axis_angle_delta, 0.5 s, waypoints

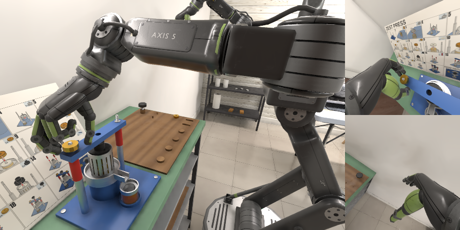R 547 -220 415, 0 0 -100, 100 0 0, 96, tips 15 -12 123, 21 106 124, 4 106 125, -13 107 122, -28 104 102. L 490 596 207, -2 0 -100, -63 -78 1, 40, tips 15 -19 124, 24 -74 126, 6 -75 125, -10 -40 66, -21 -39 59. Base. Camera 193 816 416, 32 -85 -41, -93 -37 4

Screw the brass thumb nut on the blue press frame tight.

right position: 0.0 0.0 0.0
left position: 0.1 -0.1 0.1; rotation: 0.04 -0.01 1.00 19.1; gripper: 4.1; thumb: 0.0 0.1 0.0; index: 0.0 0.0 0.0; middle: 0.0 0.0 0.0; ring: 0.0 0.0 -0.1; little: 0.0 0.0 0.0
base: 0.0 0.0 0.0
